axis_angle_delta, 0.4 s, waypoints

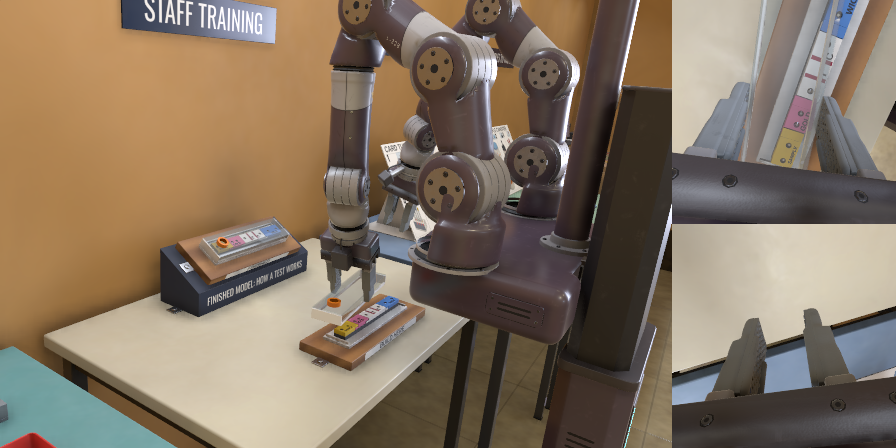R 356 -208 145, 23 -13 -97, 97 2 22, 34. L 281 93 92, 6 -32 -94, -99 -17 -1, 56. Base. Camera -216 936 500, 52 -81 -28, -82 -56 8

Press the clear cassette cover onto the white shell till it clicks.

right position: 0.0 0.0 0.0
left position: -2.7 -3.1 -1.7; rotation: -0.01 0.00 -1.00 9.5; gripper: 5.2
base: 0.0 0.0 0.0
